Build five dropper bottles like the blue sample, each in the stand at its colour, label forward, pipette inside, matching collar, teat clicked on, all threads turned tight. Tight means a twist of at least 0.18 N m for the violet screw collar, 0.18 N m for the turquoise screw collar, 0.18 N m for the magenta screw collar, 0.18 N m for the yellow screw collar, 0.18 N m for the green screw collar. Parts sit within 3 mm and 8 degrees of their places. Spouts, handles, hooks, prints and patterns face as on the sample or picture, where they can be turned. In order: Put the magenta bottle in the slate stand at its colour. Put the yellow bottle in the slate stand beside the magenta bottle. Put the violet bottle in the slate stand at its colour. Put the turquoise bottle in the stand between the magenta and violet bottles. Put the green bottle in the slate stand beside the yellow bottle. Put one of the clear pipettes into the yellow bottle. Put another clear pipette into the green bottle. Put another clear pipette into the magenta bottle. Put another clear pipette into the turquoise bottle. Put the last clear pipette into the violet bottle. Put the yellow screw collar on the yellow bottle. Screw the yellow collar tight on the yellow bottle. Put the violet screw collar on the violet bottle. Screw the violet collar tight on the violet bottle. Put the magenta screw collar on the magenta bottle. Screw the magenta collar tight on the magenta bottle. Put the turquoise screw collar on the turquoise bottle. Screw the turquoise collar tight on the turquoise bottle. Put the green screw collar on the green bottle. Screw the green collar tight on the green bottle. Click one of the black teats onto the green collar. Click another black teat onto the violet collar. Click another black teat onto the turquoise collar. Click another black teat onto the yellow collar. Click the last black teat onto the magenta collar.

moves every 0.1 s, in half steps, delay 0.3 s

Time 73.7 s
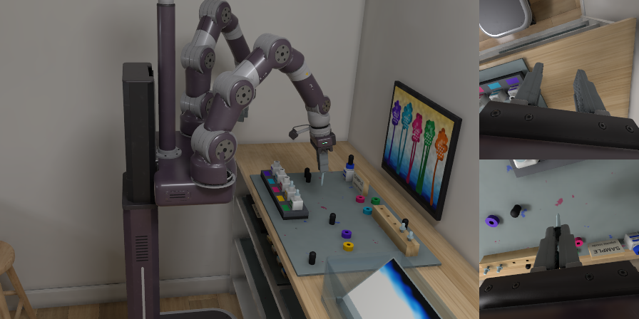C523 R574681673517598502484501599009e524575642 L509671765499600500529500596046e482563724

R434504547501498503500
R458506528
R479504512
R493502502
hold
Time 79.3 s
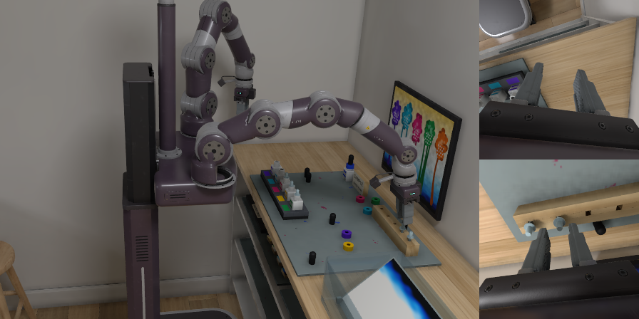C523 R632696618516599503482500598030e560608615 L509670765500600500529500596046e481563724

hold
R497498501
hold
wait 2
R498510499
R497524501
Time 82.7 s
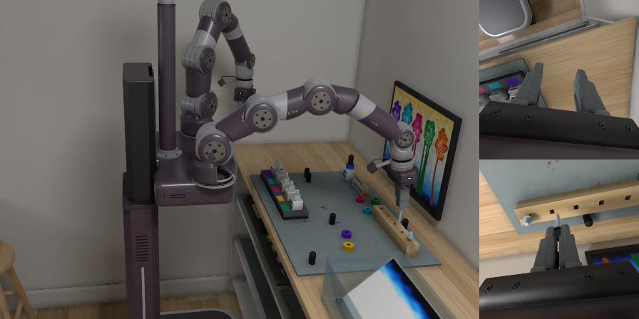C523 R627683624517599503482500598009e553595619 L509670765499600500529500596046e481563724

R413498588501502503500
R413498588
R413500588
R413498588502502501500
R411498587
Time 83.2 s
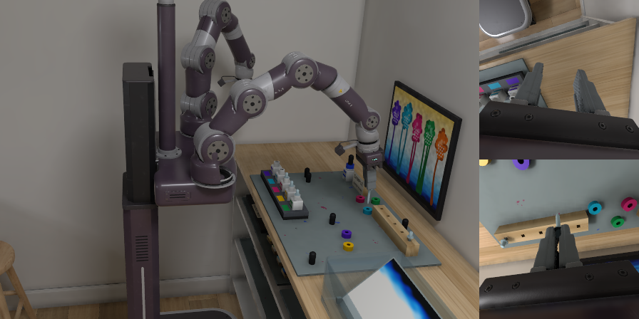C523 R607681644517598502483501599009e542584629 L509670765499600500529500596046e482563724

R411498587
R413498588
R413500588501502503500
R413500588
R413498590e462494546 Le500502500
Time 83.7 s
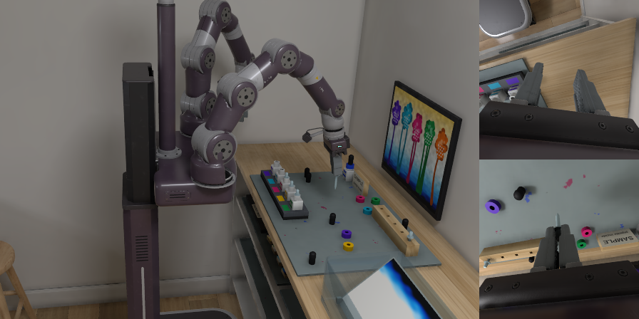C523 R584681668518598502485501599009e530578640 L509670765499600500529500596046e482563724

R413498590
R414500586502502501500
R418502581 L499498497
R425502573
R445504553
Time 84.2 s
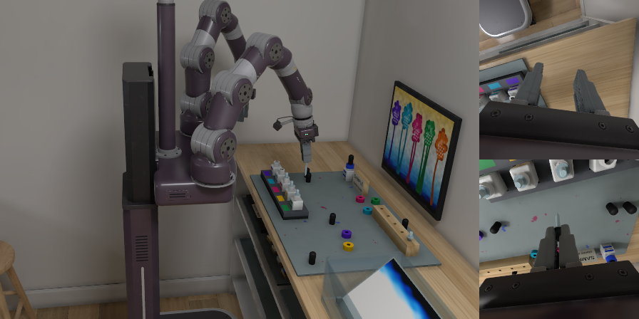C523 R560681693517598501486501599009e517577654 L509671765499600500529500596046e482564724

R467504533
R485502514
R495500502
hold
hold
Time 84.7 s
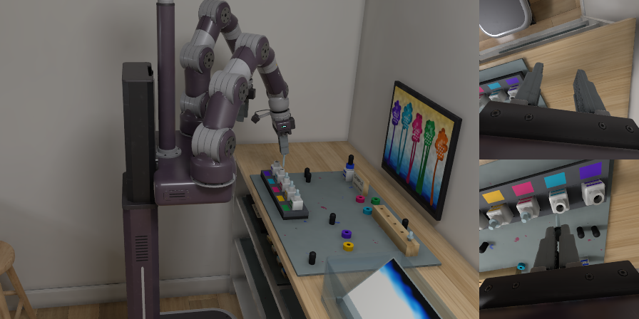C523 R546681708517598501487501599009e511579661 L509670765500600500529500596046e481563724

hold
R498510499
R497524497
R499538497
R499544497
R499548497
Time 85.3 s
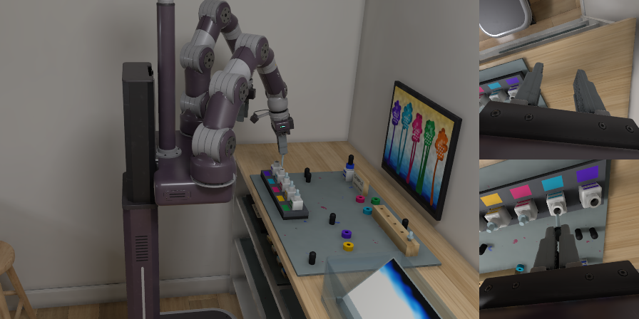C523 R546683708517599501487501599009e512580662 L509670765500600500529500596046e481564724

R499544497
R499532497
R498516499
R499506497
hold
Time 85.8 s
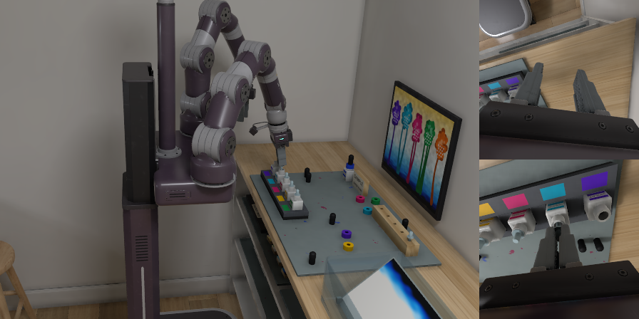C523 R546694708517599501487501599009e514586666 L509670765500600500529500596046e481564724

hold
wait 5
R499498497500502500513
hold
R499498497500500500500
hold
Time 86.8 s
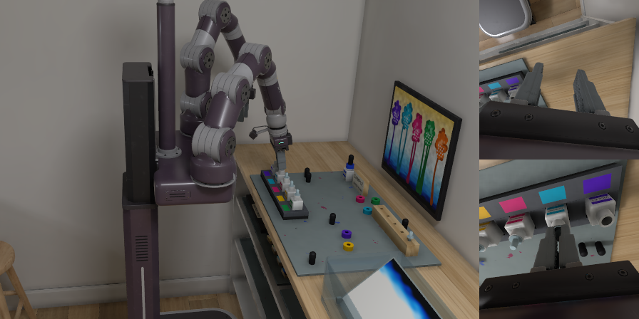C523 R546697708517598502487501599009e514587667 L509670765500600500529500596046e481564724

R499492497
R499478497
R506466489
R520460475
R538468452500500500508
